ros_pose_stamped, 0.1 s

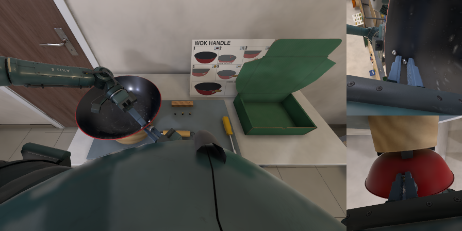R 303 153 948, 52 85 -7, -85 51 -13, 7. L 317 179 966, -40 -74 -53, 39 38 -84, 14. Base. Head 12 55. Camera 100 15 1365, 56 12 -82, 21 -98 0
right_pose: {position: {x: 0.3032, y: 0.1531, z: 0.9477}, orientation: {x: -0.397, y: 0.612, z: 0.293, w: 0.618}}
right_gripper: {position: 0.0069}
left_pose: {position: {x: 0.3166, y: 0.1794, z: 0.9661}, orientation: {x: -0.283, y: -0.828, z: 0.477, w: 0.081}}
left_gripper: {position: 0.0143}
base: {forward: 0.0000, left: 0.0000, turn_left: 0.000}
head: {pan: 0.210, tilt: 0.961}

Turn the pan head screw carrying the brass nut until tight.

right_pose: {position: {x: 0.3033, y: 0.1534, z: 0.9479}, orientation: {x: -0.397, y: 0.612, z: 0.293, w: 0.618}}
right_gripper: {position: 0.0000}
left_pose: {position: {x: 0.3155, y: 0.1776, z: 0.9646}, orientation: {x: -0.283, y: -0.828, z: 0.477, w: 0.081}}
base: {forward: -0.0002, left: 0.0000, turn_left: 0.000}
